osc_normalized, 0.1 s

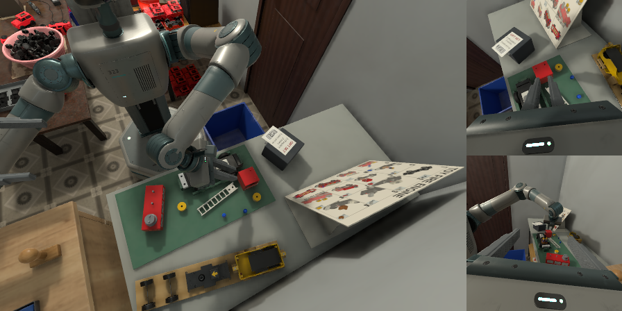R 464 -269 1094, 30 94 -13, 95 -31 -3, 128. L 670 161 921, 22 62 -75, 94 -34 -1, 20. Base. Camera 866 8 1556, -36 27 -90, 46 88 8

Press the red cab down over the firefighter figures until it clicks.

[0.000, 0.000, 0.000, 0.000, 0.000, 0.000, -1.00, 0.020, 0.042, -0.029, -0.011, -0.007, 0.093, 0.68, 0.000, 0.000, 0.000]
